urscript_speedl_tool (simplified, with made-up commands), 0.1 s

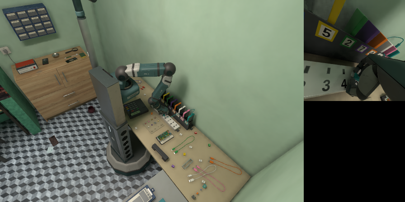R 130 1221 973, 0 100 0, 100 0 -1, 10, tips 17 29 107, 17 65 108, 6 43 74. Base. Camera 1249, 1 73 69, 100 -1 0

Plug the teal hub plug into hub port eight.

speedl(in_tool([0.001, 0.000, 0.011, 0.00, 0.00, 0.00]), a=5)
rq_move(240)
set_thumb([0.000, 0.052, -0.001])
set_index([0.014, -0.053, -0.001])
set_middle([0.000, 0.000, 0.000])
set_base([0.000, 0.000, 0.00])
